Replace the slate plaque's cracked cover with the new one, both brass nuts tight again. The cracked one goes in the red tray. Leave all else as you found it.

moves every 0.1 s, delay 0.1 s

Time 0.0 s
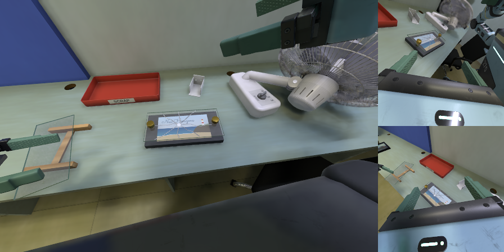C555 R520520310434546559558480579110e613543296 L430561277585528544552466422110e383600197

hold
B500501499
B501505497
B503511495
B504516493
B505520490
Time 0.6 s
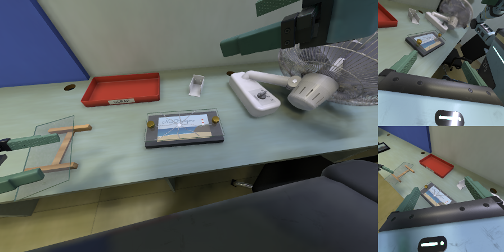C555 R520520310434546559558480579110e613543296 L430561277585528545552466422110e382600197

B506525487
B507529486
B508531485
B509534483
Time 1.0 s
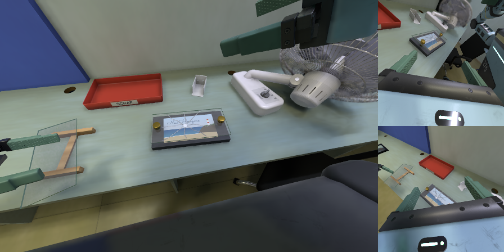C555 R520520310434546559558480579110e612543296 L430561277585528544552466422110e381600198

B509536482
B509537482
B509536482
B509535482
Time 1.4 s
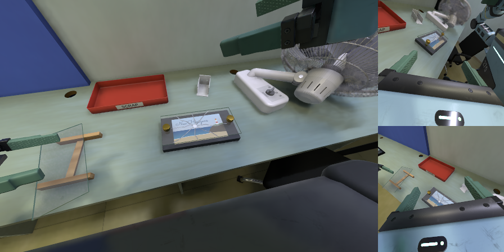C555 R520520310434546559558480579110e612543296 L430561277585528544552466422110e381600198

B509534482
B509533483
B508530485
B507527487
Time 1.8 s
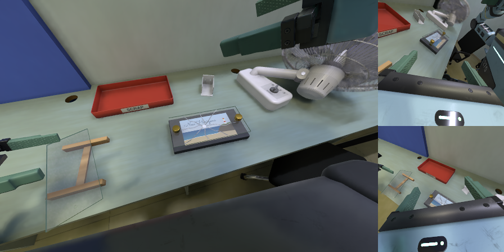C555 R520520310434546559558480579110e612543296 L430561277585528544552466422110e382600198

B505523489
B504518491
B503513493
B502507496
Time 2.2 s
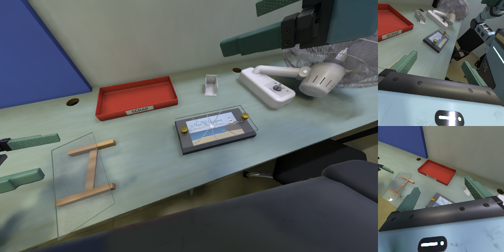C555 R520520310434546559558480579110e613543296 L430561277585528544552466422110e383600198

hold
hold
hold
hold
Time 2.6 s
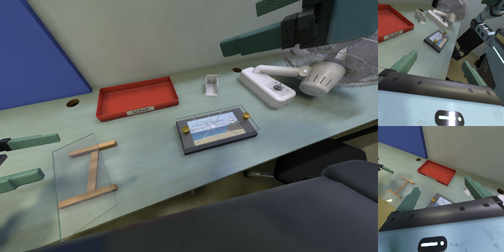C555 R520520310434546559558480579110e613543296 L430561277585528544552466422110e383600197

L500499500
R498499501498498500500 L504494502
R496499502496496499495 L508488503501500501496
R493499504493493498500 L514479506501500502500
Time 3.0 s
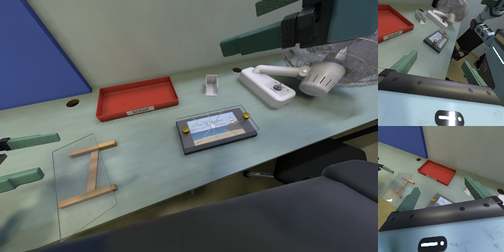C555 R520519311433547557556482581110e612543297 L431560277585528544552466422110e381599199

R490500504490491497492 L520471509502500502495
R488503504487489496500 L527465512503501504500
R486506504486489494493 L531464513503502505495
R486510503486490492500 L533467513504502506500
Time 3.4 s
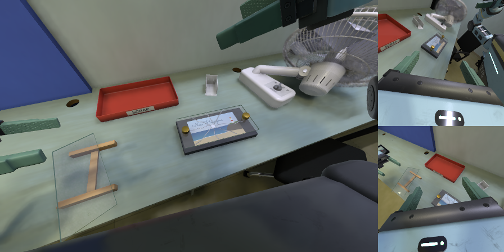C555 R515520312429559539543493590093e606542301 L441547281584531544553472420097e372586214

R486514501486491492492 L533472513504503507492
R487520500486494490500 L537479514505505509500e509477562
R489527500485496487491 L543487516506508513491e522480571
R492535500485500485500 L546500518507511517500e527478566
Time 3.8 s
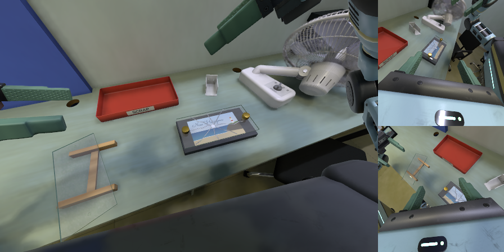C555 R510526313434573519533506594084e599542305 L454536286583537542551481416088e372576231

R497542500485505483492e489501504 L545514517508514521492e529479555
R505547501487510483500e500500500 L541528515507516523500
R514548504490514483494e510496496 L536537515507518524494
R522547507492517484500e515498494 L531542514506519524500
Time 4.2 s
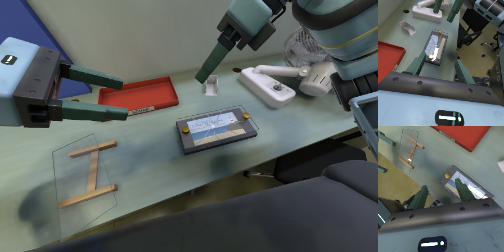C555 R509543313454589504542517589067e594542306 L473542293576557531535504407071e384568256

R529542510493519486500e518503492 L526543514505519523495
R533538512494521487500e521500490 L522542514504519523500
R536534513495521488500e524498488 L518539513504519522500
R539531515496521490500e523502487 L516536513503519522500
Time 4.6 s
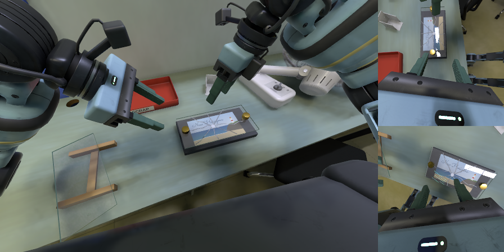C555 R522564317478598503571514569061e604542302 L486562300555582515499519402060e400564270

R541529516496520491500e521506487 L514534514501519523500
R541526517497519492500e520506487 L514529515500518523500e530475521
R540523516497519493500 L513526516500518522500e529467519
R537518515498517494500 L510520516500517520500e529464516
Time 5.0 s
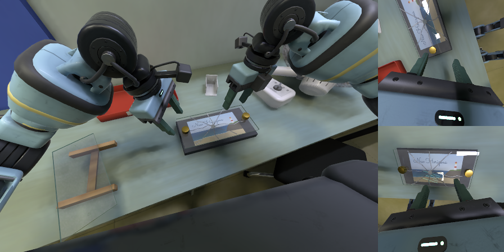C555 R538575323490600502588507547061e612544297 L492575306531595506469516406060e410557277

R532514514498514495500 L508515514499514518500e528469512
R525511511498511496500 L505510511499510514500e525475509
R517507508499508497500 L504505508499507509500e517482505
R509503504500504498500 L502502504500504505500e509490502
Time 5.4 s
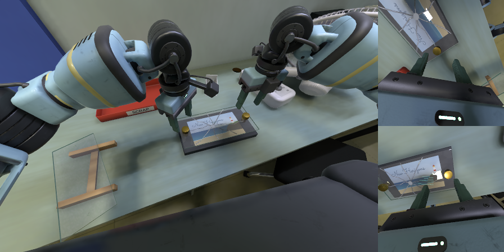C555 R552582329499600500597501525061e618545292 L495582312503600500446502416060e423542283

R504501502 L501501501500502502500e505496501
hold
R500501500500500500500
R500500500
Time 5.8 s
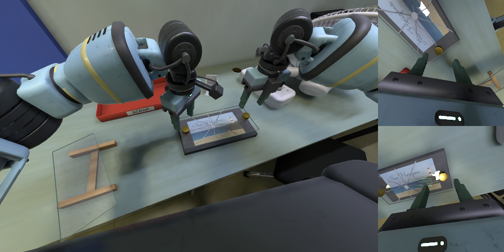C555 R554583330500600500597500523061e618545292 L496583313500600500444500417060e425541284

hold
hold
R500500500500501500497 L500501501500501500500
R501502500500507500500 L500502501500507500500
R502505500500515500500 L501504501500515500496
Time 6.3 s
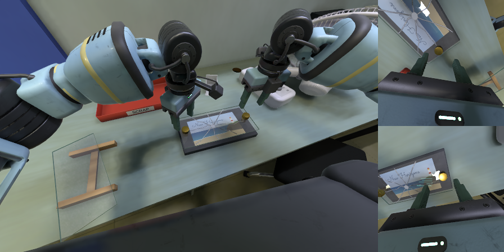C555 R554583330500600500598500522058e618545292 L496583313500600500443500418060e425541284

R502509500500528500500 L501508501500527500500
R503512500500539500496 L501512502500538500497
R503514501500545500500 L501513502501544499500
R503514501500547500497 L501513501501546499500
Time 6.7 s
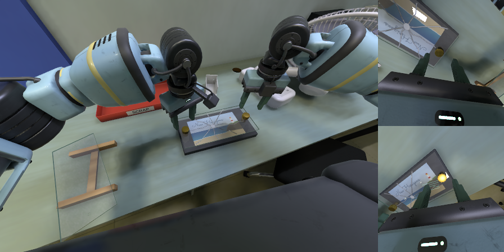C555 R555586330500600500599500484054e619547291 L496586314500600500417499444054e425543284

R501515500500548500500 L501514501500547500500
R500514500500548500500e502503498 L501514501500546500495
R500514500500547501500 L500513500500546499500
R500512500500543501497 L499512499501543499500
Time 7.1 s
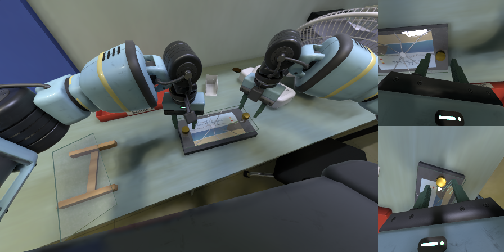C555 R556593331500600500557500418051e620550290 L496593314500600500402500518049e425546284

R500510500500532500500 L500510500501532500500
R500506500500520500500 L500506500500519500500
R500503500500510500500 L500502500500509500500
R500501500500504500500 L500501500500504500500
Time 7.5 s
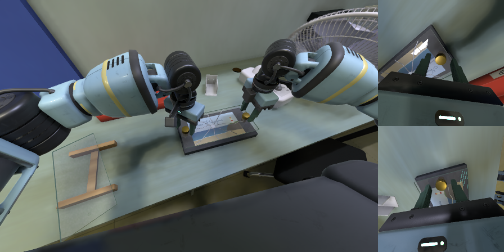C555 R556597331500600500521500402048e620551290 L496596314500600500417500555049e425547283

hold
hold
hold
R500502499500500500490 L499502500500500500489
R500504499500500500468 L499504501500500500468
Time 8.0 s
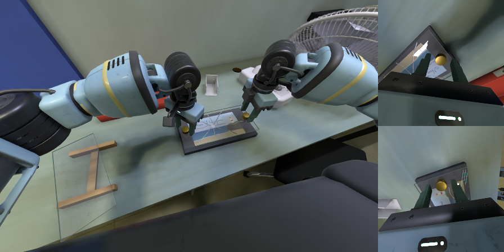C555 R556597331500600500517500401048e620551290 L496596314500600500419500558049e425547283

R500503499
hold
L499501501
R500501499499498500500 L499501501500497500500
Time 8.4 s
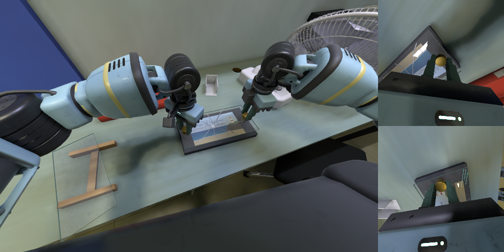C555 R556598330500600501517501401025e620552289 L496597314500600500419500558025e425548283

R500501499499486500500 L499501501500485500500
R500501499500470500500 L499501501500470501500
R500501499500456499500 L499501501500456501500
R500501499500447499500e501496500 L499501501500447501500
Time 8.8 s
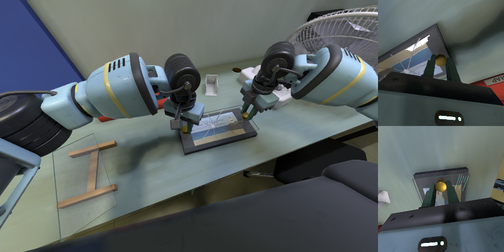C555 R556598330499600500545500411025e620552289 L496597314500600500405500531025e425548283

R500501499500442500500 L498501501500442501500
R500501499500440500500 L498501501499440501500
R500501499500440500500 L498501501499439501500
R500501499500439500500 L497501501499439502500
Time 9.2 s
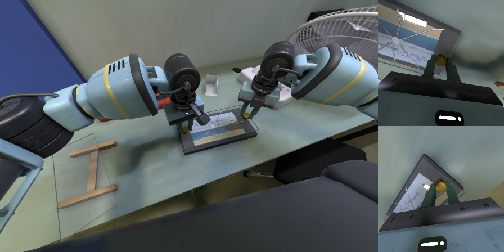C555 R556598330500600500599500486025e620551290 L497597314501600500420501440025e425550283

R500501499500439499500e501496500 L497501501499439502500
R500501499500439499500 L497501500499439502500
R500501500500439499500 L497501500499438502500
R501501500500440499500 L497501500498439501500
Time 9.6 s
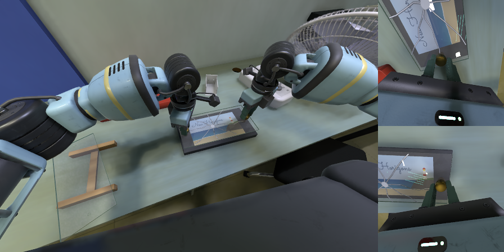C555 R556597330500600500580500560025e620550290 L497597314501600501485501401025e425551283

R501501500500440499500 L497501499498439501500
R501501500500440499500e502497499 L497501499498440501500
R501501500501439500500 L497501499498439501500
R501501500501440500500 L497501499498439501500
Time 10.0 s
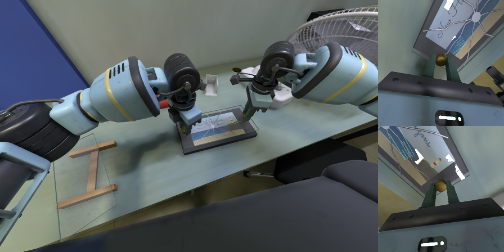C555 R556597330500600499503501600025e620549290 L496597315501600501568500427025e426554283

R501501500501442499500 L497501498498440501500
R501501500501442499500 L498501498498442501500
R501501500501442499500e500498500 L498501498498442501500
R501501500500443500500 L498501498498442501500
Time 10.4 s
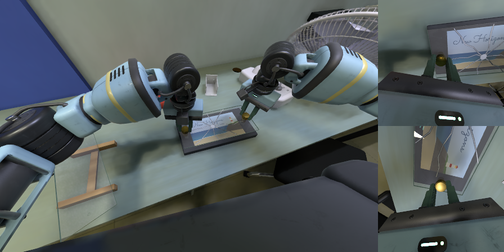C555 R556597330500600500425500567025e621549290 L496597315501600501600499505025e426556282

R501501500500443500500 L499501498499442501500
R501501500500443500500e502497499 L499501498499442501500
R501501500501448500500 L499501499498448501500e502503500
R501501500501457500500 L500501499498457501500e498489502
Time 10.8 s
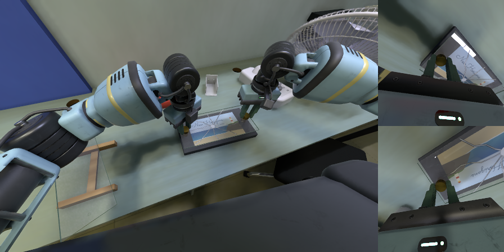C555 R556597330500600500402500480025e621548290 L496597315501600501556499583025e427559282

R501501500500472499500 L500501499499471501500e497484503
R501501500500488499500 L500501499499487501500
hold
hold
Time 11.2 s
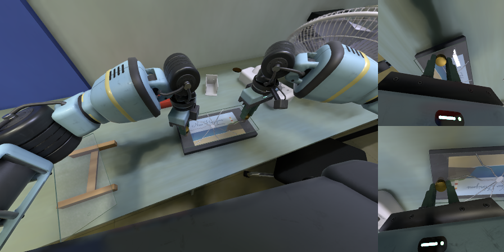C555 R556597330500600500410500456025e621548290 L496597314500600501532499595025e426555283

R501501500500515500511 L500501499499516500511
R501501500500531500500 L500501499500532500500e499493501
R500500500500546500500 L500501499500546500500e497483502
R499499500500555500500 L501499500500555500500
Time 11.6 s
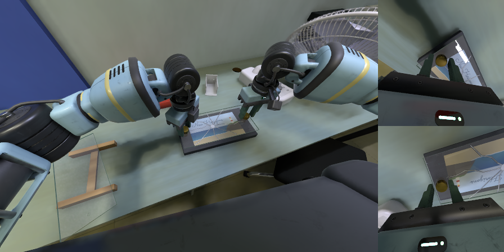C555 R556598330500600500400500495036e621548289 L496597314500600500567500574036e425552283

R500500500500559500500 L500499500500559500500
R500500500500559500500 L500499500500559499500
R500500500500560500500e500499500 L500500500500560499500
R500500500499560500500 L500500500501560499500
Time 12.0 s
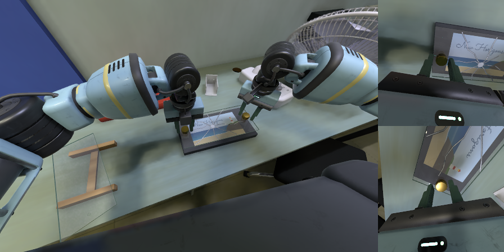C555 R556598330500600500432500574036e621549290 L496597314500600500600500495036e425549283

R500500500499560500500 L500500500501560499500
R500500500500560500500 L500500500500560500500
R500500500500560500500 L500500500500560500500
R500500500500560500500e502499499 L500500500501560499500
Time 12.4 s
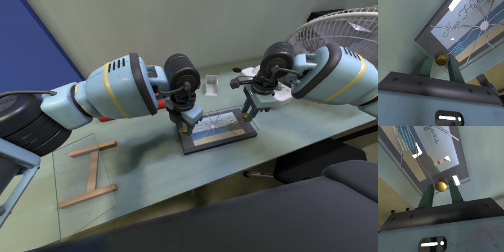C555 R556598330500600500515500599036e620550290 L496597314500600500559500419036e425548283

R500500500500560500500 L500500500501560499500
R500499501500560500500 L500500500500560499500
R500500500500560500500 L500500500500560500500
R500501500500560500500 L500500500501560500500
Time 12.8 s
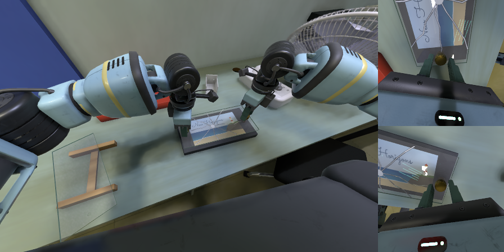C555 R556597330500600500586500550036e620550290 L496597314500600500474500403036e425547283

R500500500500560500500e500499500 L500500500501560499500
R500500500500560500500 L500500500500560499500
R500500500500560500500 L500500500500559500500
R500501500500560500500 L500500500500560500500
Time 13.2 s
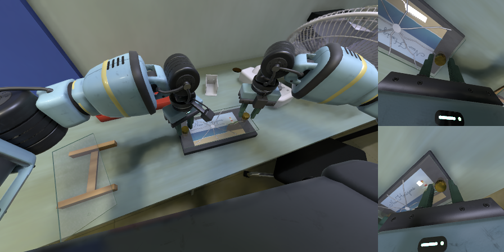C555 R556598330500600500593500464036e621551290 L496597314500600500409500459036e425546284

R500500500500560500500 L500500500501560499500
R500500500500559500500e500499500 L500500500501559499500
R500500500500550500500 L500500500500550500500
R500500500500536500484 L500500500500536500484
